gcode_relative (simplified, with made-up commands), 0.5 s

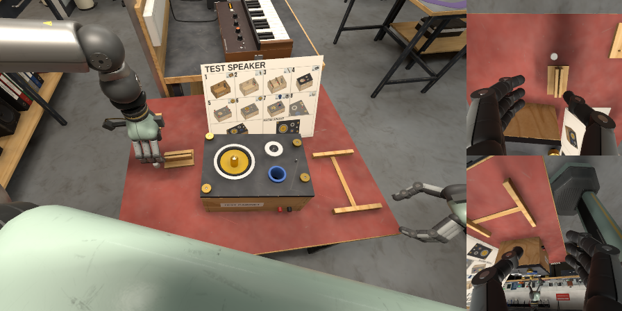R 363 -370 964, -6 57 -82, -99 -11 -1, 70, tips 0 -45 145, 23 44 147, 0 43 147, -23 43 147. L 409 326 957, 0 1 -100, 96 28 0, 63, tips 0 41 145, 23 -40 146, 0 -40 146, -23 -40 147. Base. Camera 120 15 1473, 52 12 -85, 23 -97 0

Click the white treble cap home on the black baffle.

T1 G91 G1 X-0.1 Y0.3 Z0.2 A0.0 B0.0 C0.0 S70.9
T2 G91 G1 X-0.5 Y45.7 Z-66.3 A0.0 B0.0 C0.0 S63.1
